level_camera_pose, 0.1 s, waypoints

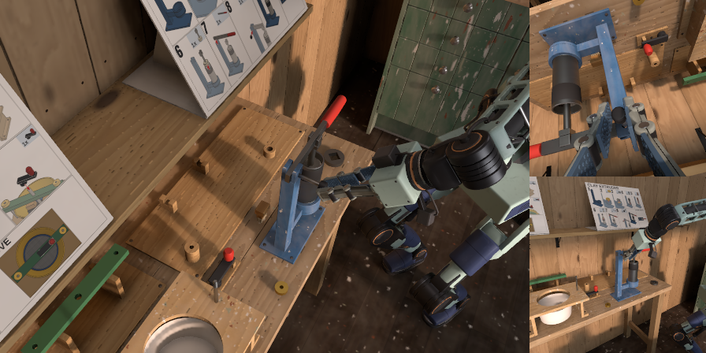R 159 733 590, -63 70 34, -50 -2 -87, 18. Base. Camera 999, 4 77 64, 100 -5 0
R540683398437570534450498413018 B500500500

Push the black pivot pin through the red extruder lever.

R539683398437570534451498413000 B500501500
